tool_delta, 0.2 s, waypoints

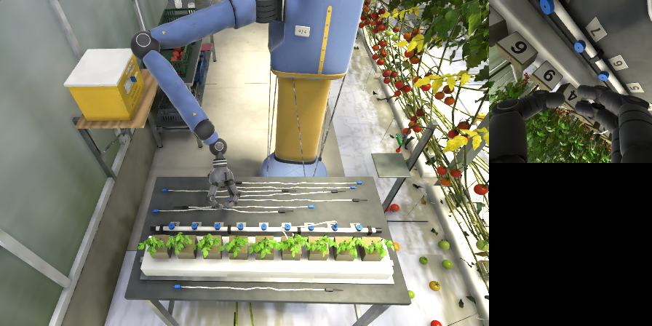R -128 1113 685, 8 63 -77, 74 49 47, 17, tips 0 -20 159, 15 19 160, -15 19 160. Base. Camera 2056, -3 77 64, 100 4 0

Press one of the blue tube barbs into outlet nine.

R537476491490511488499t500500501i500500500m500500500 B500500500
